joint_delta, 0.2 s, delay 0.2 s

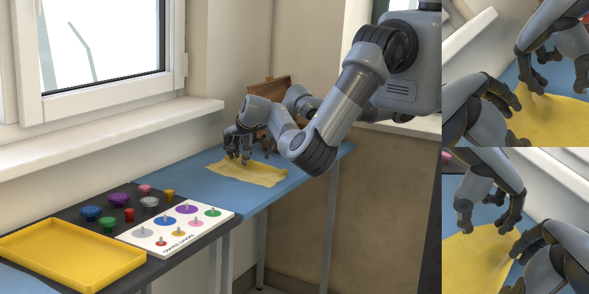R joints 25 19 -56 100 12 -59 43, 515 80 54, -2 16 -99, 89 46 6, 41, tips 16 18 123, 26 76 125, 6 76 125, -13 40 66. L joints 4 41 -32 117 22 -56 30, 520 166 58, 4 -9 -99, -95 31 -7, 41, tips 17 -19 123, 26 -76 125, 6 -75 125, -13 -41 67. Torso joints 658. Base. Camera -543 1459 618, 63 -71 -30, -74 -67 3

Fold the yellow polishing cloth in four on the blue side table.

R504476505472473482535501t500500500i500501500m500501500r500500499 L467445514502416463599502t500502500i500500500m500499500r500500499 B500500500
